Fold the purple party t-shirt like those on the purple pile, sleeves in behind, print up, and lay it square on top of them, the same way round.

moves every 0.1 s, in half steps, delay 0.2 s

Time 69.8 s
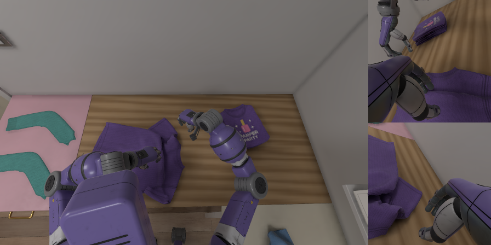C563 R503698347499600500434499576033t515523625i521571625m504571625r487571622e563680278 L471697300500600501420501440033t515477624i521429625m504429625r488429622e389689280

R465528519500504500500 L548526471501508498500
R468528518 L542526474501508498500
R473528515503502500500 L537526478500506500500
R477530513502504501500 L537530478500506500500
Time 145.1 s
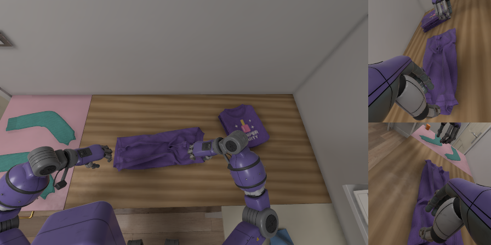C563 R523697309500600500401500515032t515523624i521570626m504571625r487571621e570681248 L419689300500600500418500442033t515477625i521429626m504429626r487429622e350674243

R512498507
hold
R500500500
hold
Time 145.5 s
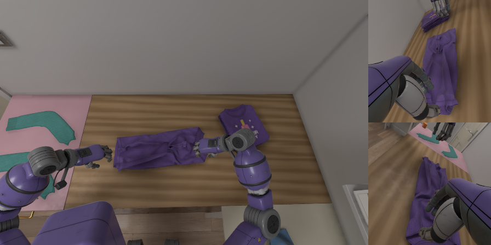C563 R526696311500600500401500516032t515523624i521570626m504571625r487571621e570680248 L419689300500600500418500442033t515477625i521429626m504429626r487429622e350674243

R497500500
R488502503
R478502506500498500500
R474502508
R471504508500496500500
R467506510500496500500
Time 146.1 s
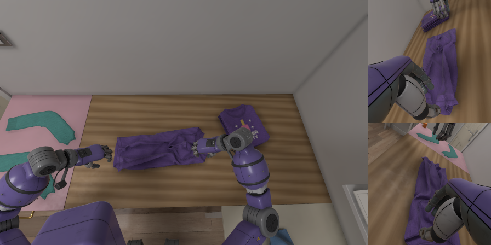C563 R523697312500600500401500516032t515523624i521570626m504571625r487571621e568680250 L419689300500600500418500442033t515477625i521429626m504429626r487429622e350674243

R466510512500496500500
R464512510500496500500
R464514510500496500500
R463516512500494500500
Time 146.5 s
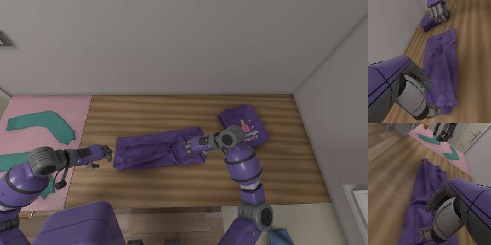C563 R516699314500600500401500513032t515523624i521570626m504571625r487571621e564682254 L419689300500600500418500442033t515477625i521429626m504429626r487429622e350674243

R463518512500494500500
R463520512500494500500
R466524512500494500500
R469530511502494501500
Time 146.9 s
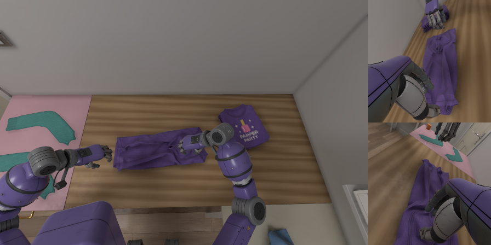C563 R508702317500600499400500509032t515523624i521570626m504571625r487571621e559683258 L419689300500600500418500442033t515477625i521429626m504429626r487429622e350674243

R471534511502494501500
R473542512500492500500
R478542516500492500500
R481534518500494500500
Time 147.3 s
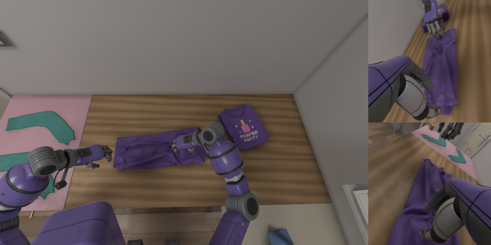C563 R501709319500600500400500504032t515523624i521570626m504571625r487571621e554687261 L419689300500600500418500442033t515477625i521429626m504429626r487429622e350674243

R486520527501496498500
R493508542
R495502552
R495500552
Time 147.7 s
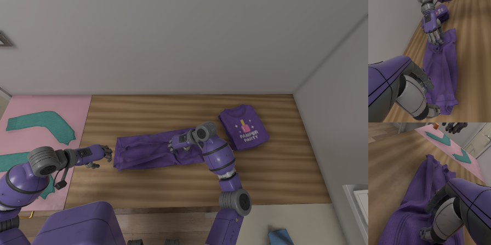C563 R498715325500600500400500500032t515523624i521571626m504571625r487571621e548687265 L419689300500600500418500442033t515477625i521429626m504429626r487429622e350674243

R496500548502500501500
R497500546
R497500543
R495500539
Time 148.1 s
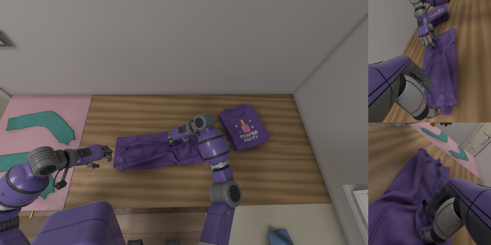C563 R497715336500600499400500499032t515523624i521570626m504571625r487571621e537681271 L419689300500600500418500442033t515477625i521429626m504429626r487429622e350674243

R496498535501500498500
R497498530
R499500524
hold
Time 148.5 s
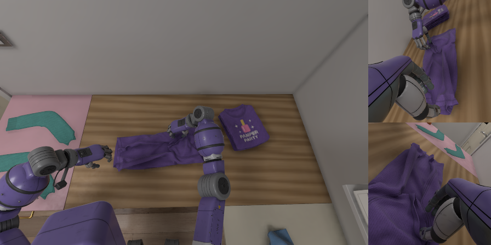C563 R496715344500600500400500499032t515523624i521570626m504571625r487571621e524672276 L419689300500600500418500442033t515477625i521429626m504429626r487429622e350674243

hold
hold
Re492492504
hold
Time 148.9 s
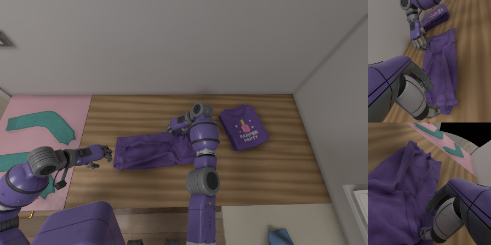C563 R496715346500600500400500499032t515523624i521570626m504571625r487571621e519668278 L419689300500600500418500442033t515477625i521429626m504429626r487429622e350674243

hold
hold
R500492503506502499500 L498502496500504500500
R500480500512504501500 L495504491500508500500
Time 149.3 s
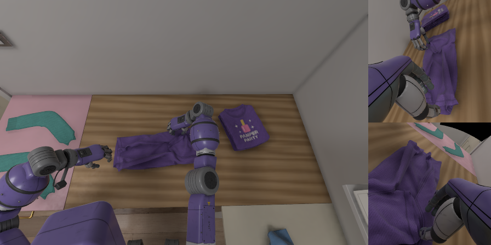C563 R496715346500600500400500499032t515523624i521570626m504571625r487571621e518667278 L419689300500600500418500442033t515477625i521429626m504429626r487429622e350674243

R502470491514506501500 L495506486500510500500
R495462486512506501500 L494506485500512500500
R484452478507504500500 L491508483500514500500
R472446471503504502500 L489510481500516500500
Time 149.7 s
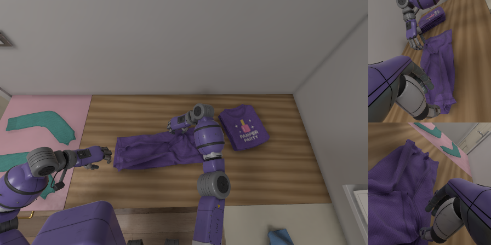C563 R496710346501600508400500503032t515523624i521571626m504571625r487571621e534675274 L418690298500600500415500447033t515477625i521429626m504429626r487429622e349675241

R462454464499504502500 L489512479499518502500
R458468460497504500500 L490512477499518502500
R453478459494504501500 L490512477500518500500
R453486459492504501500 L489510479500518500500
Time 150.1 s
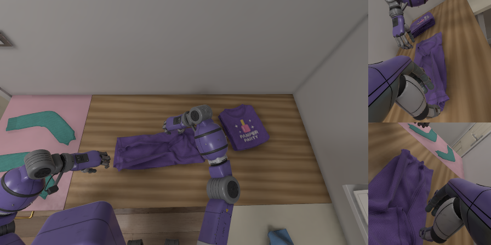C563 R489700339501599510400500506032t515523624i521571626m504571625r487571621e539676272 L416692294500600500409500458033t515477625i521429626m504429626r487429622e347676237

R450492457492502501500 L489510479500518500500
R452494458492502501500 L490510480500518500500
R455496460492502501500 L492510481498516499500
R460498464494502501500 L492508484498514499500e493496487
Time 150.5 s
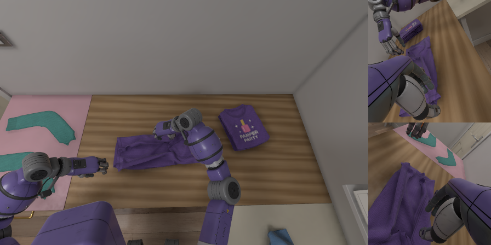C563 R479697329500600505400500508032t515523624i521571626m504571625r487571621e538678272 L413695289500600500404500471033t515477625i521429626m504429626r487429622e345676234

R465500470494502501500 L493508487499510502500
R471500475 L495504491499508502500
R484500485497500500500 L498504493
R494500495 L500502497500502500500
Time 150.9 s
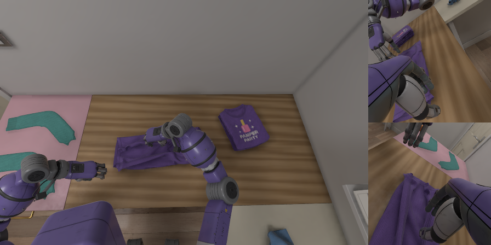C563 R470697322500600501401500510032t515523624i521571626m504571625r487571621e537680272 L412696286500600500402500480033t515477625i521429626m504429626r487429622e344676232

hold
hold
B502500500
B509496500
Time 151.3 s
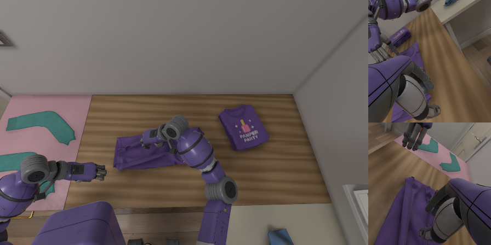C563 R469697321500600500401500510032t515523624i521571626m504571625r487571621e537680272 L411697285500600500402500482033t515477625i521429626m504429626r487429622e344676232

B522490500
B536484500
B544481500
B545481499
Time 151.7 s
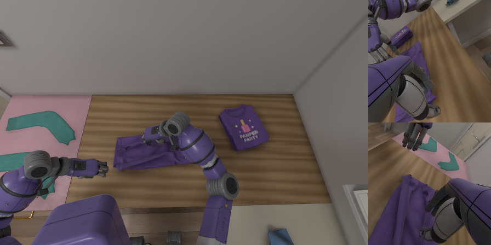C563 R472696329500600501401500510032t515523624i521571626m504571625r487571621e540680281 L415696293500600500402500482033t515477625i521429626m504429626r487429622e347676240

B535485499
B522491500
hold
hold
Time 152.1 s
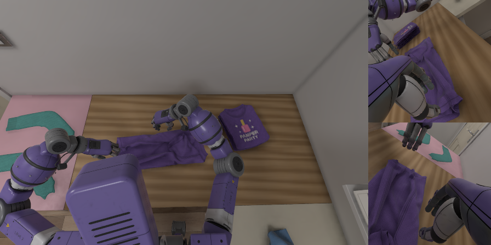C563 R480697346500600500401500510032t515523624i521571626m504571625r487571621e547680296 L422697310500600499402500482033t515477625i521429626m504429626r487429622e354676256

L498498496
hold
hold
hold
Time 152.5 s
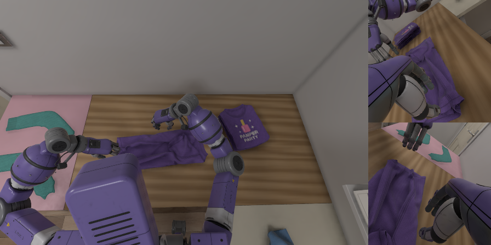C563 R479697345500600500401500510032t515523624i521571626m504571625r487571621e547680296 L421697309500600500402500482033t515477625i521429626m504429626r487429622e354676256

hold
R488500499t500499500i500501500m500501500r500501500 L501504498
R473500499500498500500t500498500 L503508500500502500500t500502500i500499500m500499500r500499500
R461502498i500501500m500501500 L503510500501504498500i500498500r500498500
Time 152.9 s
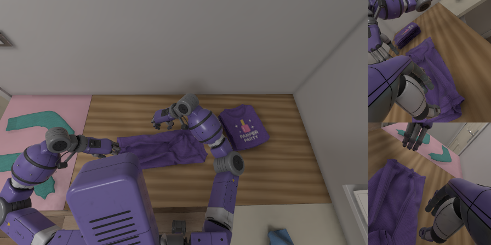C563 R478697345500600500401500510032t515523624i521571626m504571625r487571621e546680296 L422697309500600500402500482033t515477625i521429626m504429626r487429622e354676256

R457502497500498500500t500498500i500501500m500502500r500501500 L504512498500504497500i500499500
R450504497502498501500i500501500 L505514496500504497500t500502500i500498500m500498500r500498500
R445506496500496503500i500502500r500502500 L507516498501504498500
R441508495t500499500 L506518499501506498500t500502500i500498500m500498500r500498500
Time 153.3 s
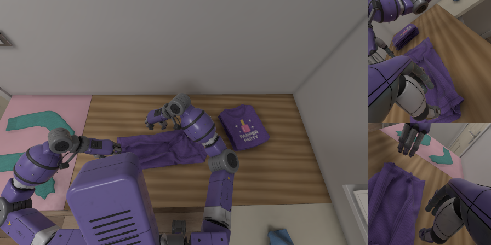C563 R469697345500600500400500508036t515521624i521572626m504573625r487573621e540680298 L423700309501600500401501485036t515479625i521428626m504428626r487427622e354677256

R438510495500496500500m500501500 L507520498500506497500
R438512495502496501500 L507520498500506497500t500502500i500498500m500498500r500498500
R435514493500496503500 L507522498500506497500
R439518491500496500500 L507520498501506498500t500503500i500498500m500497500r500498500
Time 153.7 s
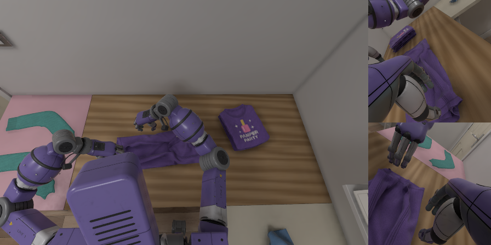C563 R455699344499600500400499505038t515521624i521574626m504574625r487574621e530680300 L424704309503600500401503490040t515481625i521426626m504426626r487425622e354679256

R439520491500496500500 L507520498501506498500t500501500m500499500
R442520493 L507520498500506497500t500503500i500498500m500498500r500497500
R448524493502498501500 L507520498500504497500t500501500r500499500
R450530492502496501500e468504498 L507518498500504497500t500503500i500497500m500498500r500498500
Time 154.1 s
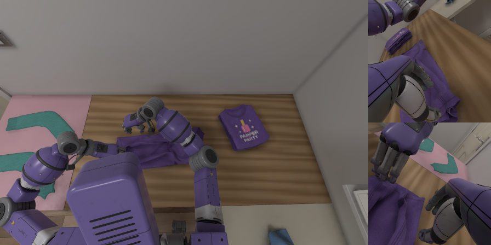C563 R442704342499600500400499503038t514520624i521574626m504574625r487574621e520681301 L426708308504600500400504494044t515483625i521424626m504423626r487423622e354681255

R455534490 L505516496501506498500t500501500i500499500
R460532492500498500500 L504516498501504498500t500502500i500498500m500498500r500498500
R465532493 L506514499501504498500t500502500
R472528494502498501500e484504498 L504512498i500498500m500498500r500498500
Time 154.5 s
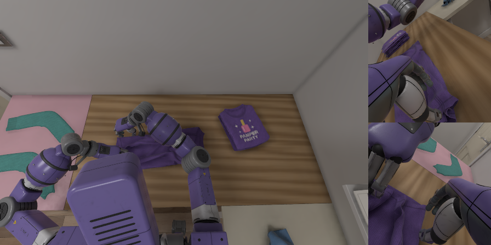C563 R432710340499600500400499501038t514520624i521574626m504574625r487574621e513682300 L427712307506600500400506497048t515485625i521422626m504421626r487421622e355683255

R481522495e494496501 L503510500498502499500
R491510498e496494502
Re500500500
R500500500 L501500498
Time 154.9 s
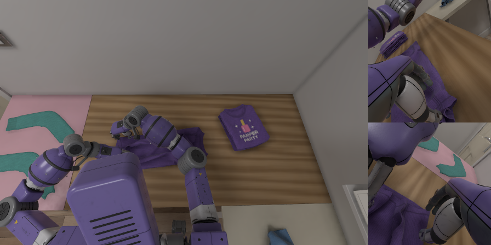C563 R427715339498600500400498500038t514520624i521574626m504574625r487574621e510682300 L428714307507600500400507499052t514486625i521420626m504419626r487419622e355683255

hold
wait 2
R498500499
R500500497 L498500499
hold
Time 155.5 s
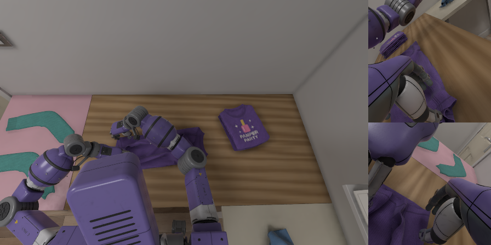C563 R427715339498600500400498500038t514520624i521574626m504574625r487574621e510682300 L428714307507600500400507499052t514486625i521420626m504419626r487419622e355684255

hold
hold
R499504502 L500504500
R499508502500498500500e498492503 L498508499
R500510503e500490503 L497512500
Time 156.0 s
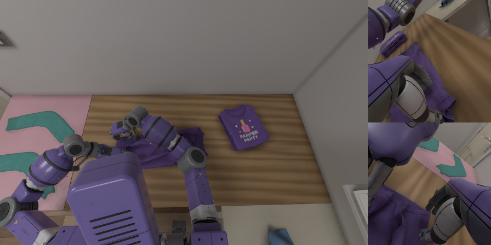C563 R427715339498600500400498500038t514520624i521574626m504574625r487574621e510683300 L428714307507600500400507499052t514486625i521420626m504419626r487419622e355684255

R501512506e500492503 L497514500
R499514504e498496503 L497516500
R499516502500498500500e499498502 L497518500
R499516502e500498500 L499520502
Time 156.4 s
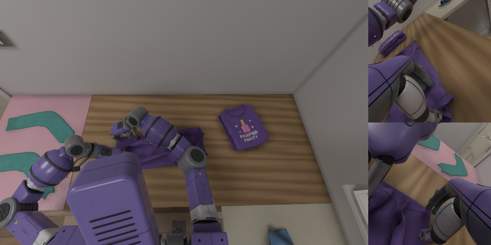C563 R427718340498600500400498499038t514520624i521574626m504574625r487574621e510681300 L427717307507600499400507499052t514486625i521420626m504419626r487419622e355684254

R500516503e502498501 L499518502
R502516501 L499516502
R500514500 L500516500
R500514500 L500514500
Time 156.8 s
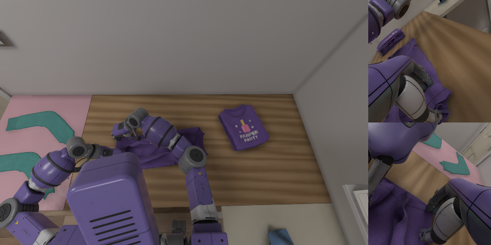C563 R427722340498600500400498498038t515520624i521574626m504574625r487574621e511681300 L427721307507600500400507499052t514486625i521420626m504419626r487419622e355685254

R500512500 L500510500
Rt501499500
hold
Rt501502500i500498500m500497500r500498500 Lt501497500i500503500m500503500r500503500
Rt501506499i500496499m500498499r500494500 Lt501494499m500502499r500506500
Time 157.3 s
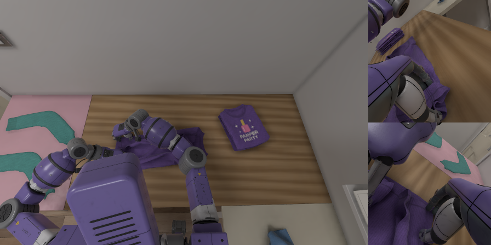C563 R427723340498600501400498498038t514520624i521573625m504574625r487574621e511682300 L427723307507600500400507499052t514487625i521420626m504420626r487419622e355686253

Rt502514497i500492498m500497499 Lt501486498i500507499m500504499r500506500
Rt502520496i500489498m500496499 Lt502479496i500511498m500506499r500505500
Rm500496499r500498500 Lt501482496i500512498m500507499r500504500
Rt501511498i500493499m500495500r500497500 Lt501486497i500510498m500507499r500505500
Rt501507498i500494499m500495500r500496500 Li500508499m501507499r500505500
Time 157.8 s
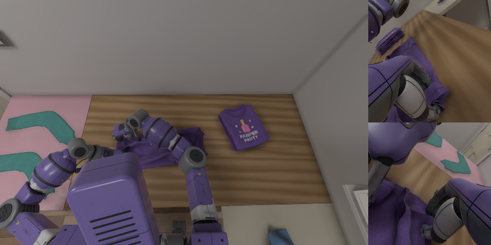C563 R427723340498600500400498498017t516535621i521565624m504569624r487568621e511682300 L427723307507600500400507499029t516470622i521428624m504425624r487426622e355686253

Rt500506498i500493499m500495500r500495500 Lt501494499i500507499m501506500r500505500
Rt500506498m500496499r500496500 Lt500494499i499506499m500506500r500505500
Rt500506498i499493498m500496499r500496500 Li499506499m500505500r500505500
Rt501507498i499493498r500497500 Lt500494498i500506499m500505499r500504500
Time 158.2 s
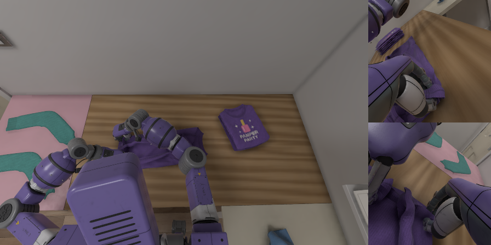C563 R427723340498600500400498498006t516541620i521561624m504564624r487564621e511682300 L427723307507600500400507499012t516461620i521436624m504432624r487432622e355686253

Lt501494498i500506499m500505499r500504500
Rt501507498i500493498m500498500r500498500 Li500506499
Rt501508498i500492498m500497500 Lt501494499i500507499m500503500r500503500
Rr500498500 Lt501493498m500503500
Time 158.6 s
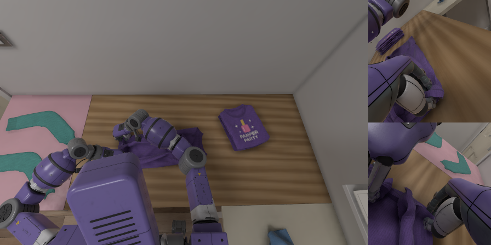C563 R427723340498600500400498498004t516542621i521560624m504562623r487560621e511682300 L427723307507600500400507499006t516459620i521439624m504437623r487437622e355686253

Rt501508497i500491498m500497499 Lt501492498i500507498m500504500r500503500
Rt501509497m500496499r500498500 Lt501491497i499508497m500504499r500503500
Ri499490497 Lm500504499
R502504501t501510496m500496499r500498500 Lt501491497i499509498m500504499r500502500
R502498501i499490497m500496499 L500496500
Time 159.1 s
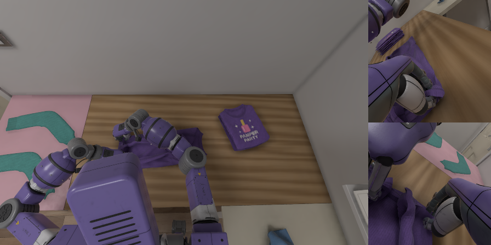C563 R427723340498600500400498498003t516542622i521559625m504560624r487557621e511682300 L427723307507600500400507499005t516459621i520440624m504439624r487441622e355686253

R503488500 L500486500t501490496
R504480501t501511496 L504478501t501489496i500510497m500504499r500502500
R507472500i500490497m501496499r500499500 L507472500m500504499
R510468500t501512496 L513470500r500502500
R513470503498500499500i500489496m500496498r500499500 L516470499t501488496m501504499
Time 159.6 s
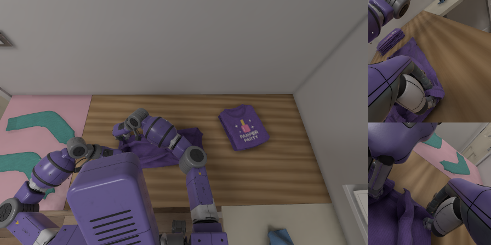C563 R428720340498600500400498498002t516542622i521559625m504559624r487556621e512680300 L427720307507600500400507499003t516459622i520441625m504441624r487443622e355685254

R518470503t501513495m500495498r500499500 L520470500500498500500
R522472501i499488496r500498500 L524472501i500511496r500501500e505492516
R523474503500500497500 L527476501t501487495m500504499r500502500
R525478504 L527480501
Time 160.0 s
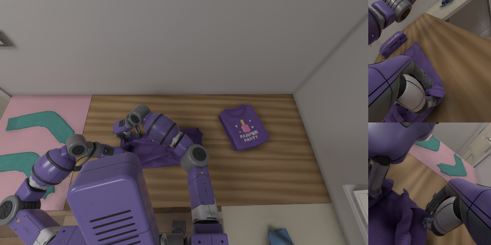C563 R431713341499600500400499498002t517542622i522559625m504558625r487555621e515677301 L431713307507600500400507498003t516459622i521440625m504442624r487444622e356684258

R520484503 L523486503
R518488503 L519488502501498498500m500505498
R512494501 L510494500i499512496
hold
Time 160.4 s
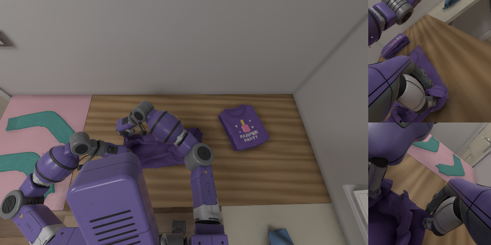C563 R436709341500600500400500498002t517541622i521558625m504558625r487553621e518675302 L437709308507600500400507498002t516458622i521440625m504442625r487446622e359684262

hold
L500500500
L502498501
R504494501 L507494500t501486494
R510488503m500495498 L512488501499500502500r500501500
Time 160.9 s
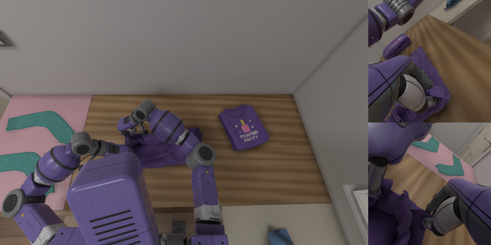C563 R437708341500600500400500498002t517541622i521558625m504558625r487553621e518675302 L437708308507600500400507497002t516459622i521441625m504443624r487446622e359684262

R516482502501500498500 L516482502500498503500
R519480502 L519480502
R522476501t501514494 L523478500
R526476502500500497500e519480502 L526476502499498502500
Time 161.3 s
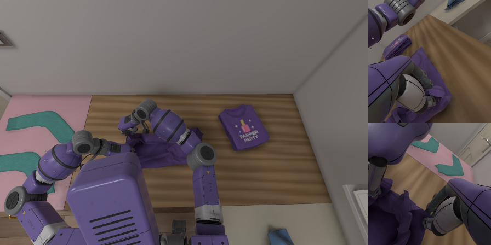C563 R439706342501600500400501498002t517541622i521558625m504558625r487553621e520674302 L440705308506600500400506496002t516459622i521441625m504443624r487446622e361683266

R530474503 L530474503499496502500
R532472504500498497500 L535472504500496503500
R536472505 L539472502500496503500
R539472505500500497500 L542472504
